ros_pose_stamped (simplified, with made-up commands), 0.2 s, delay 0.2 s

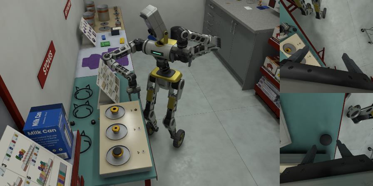R 369 -75 56, 6 10 -99, -83 56 1, 66. L 330 310 490, 0 0 -100, 0 100 0, 110. Base. Camera 1577 849 1285, -64 -46 -61, -54 84 -6
right_pose: {position: {x: 0.3688, y: -0.0755, z: 0.0561}, orientation: {x: -0.468, y: 0.882, z: 0.031, w: 0.053}}
right_gripper: {position: 0.0657}
left_pose: {position: {x: 0.3299, y: 0.3105, z: 0.4902}, orientation: {x: 0.000, y: 1.000, z: 0.000, w: 0.000}}
left_gripper: {position: 0.1100}
base: {forward: 0.0000, left: 0.0000, turn_left: 0.000}

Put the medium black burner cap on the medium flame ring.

right_pose: {position: {x: 0.3672, y: -0.0782, z: 0.0261}, orientation: {x: -0.468, y: 0.882, z: 0.029, w: 0.054}}
base: {forward: -0.0001, left: 0.0001, turn_left: 0.000}
